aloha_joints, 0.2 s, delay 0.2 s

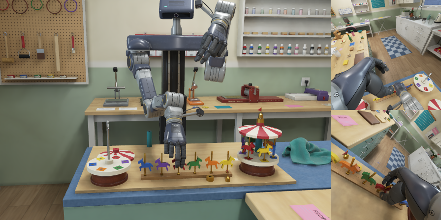R joints -18 50 7 53 -17 -64 13, 697 -76 68, 5 -4 -100, 100 -1 5, 23, tips 15 28 125, 24 65 125, 6 66 125, -10 40 66, -21 39 60. L joints -15 89 6 51 9 -96 27, 666 -5 434, 0 -50 -87, -100 0 0, 47, tips 15 -16 125, 24 -78 125, 7 -78 125, -10 -41 66, -21 -39 60. Torso joints 633. Base. Camera 1675 -220 470, -97 10 -21, 10 100 1
[-0.263, 1.547, 0.112, 0.897, 0.149, -1.674, 0.473, 0.49, 0.015, -0.016, 0.125, 0.024, -0.078, 0.125, 0.007, -0.078, 0.125, -0.010, -0.041, 0.066, -0.021, -0.039, 0.060, -0.316, 0.875, 0.129, 0.922, -0.293, -1.113, 0.235, 0.24, 0.015, 0.028, 0.125, 0.024, 0.065, 0.125, 0.006, 0.066, 0.125, -0.010, 0.040, 0.066, -0.021, 0.039, 0.060, 0.633, 0.000, 0.000, 0.000]

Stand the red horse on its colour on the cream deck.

[-0.263, 1.547, 0.112, 0.896, 0.149, -1.674, 0.473, 0.49, 0.015, -0.016, 0.125, 0.024, -0.078, 0.126, 0.007, -0.078, 0.125, -0.010, -0.040, 0.066, -0.021, -0.039, 0.060, -0.317, 0.875, 0.129, 0.923, -0.293, -1.113, 0.236, 0.11, 0.015, 0.034, 0.125, 0.024, 0.059, 0.125, 0.006, 0.061, 0.125, -0.010, 0.040, 0.067, -0.021, 0.039, 0.060, 0.633, 0.000, 0.000, 0.000]
